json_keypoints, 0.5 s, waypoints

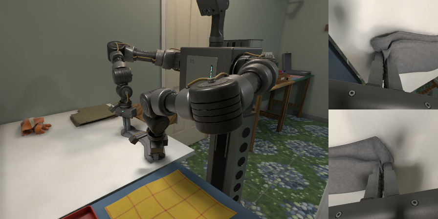R 431 -224 808, -1 0 -100, 57 -82 -1, 5. L 406 85 805, -15 -35 -93, -33 -86 38, 4. Base. Camera 686 685 1235, -45 -83 -33, -88 47 0
{"right": {"points": [432.3, -223.6, 928.1, 423.8, -213.5, 808.1, 438.0, -234.0, 808.0]}, "left": {"points": [423.5, 126.3, 916.2, 401.4, 74.2, 809.6, 409.6, 95.4, 800.4]}, "base": [0.0, 0.0, 0.000]}

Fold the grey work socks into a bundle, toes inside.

{"right": {"points": [408.8, -164.1, 980.4, 405.3, -155.2, 860.3, 413.1, -173.6, 860.4]}, "left": {"points": [423.7, 126.3, 914.6, 403.2, 74.3, 807.7, 411.4, 95.3, 798.7]}}
